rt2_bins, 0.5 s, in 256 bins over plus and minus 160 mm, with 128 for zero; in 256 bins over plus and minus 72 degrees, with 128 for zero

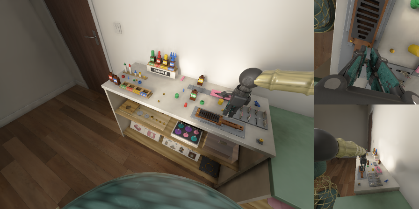R 640 -315 74, 1 -1 -100, 94 -33 1, 11. Base. Head 10 45. Camera 130 13 592, 69 12 -71, 17 -99 0

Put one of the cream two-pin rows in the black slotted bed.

0 123 167 117 128 128 128 251 128 128 128 128 128
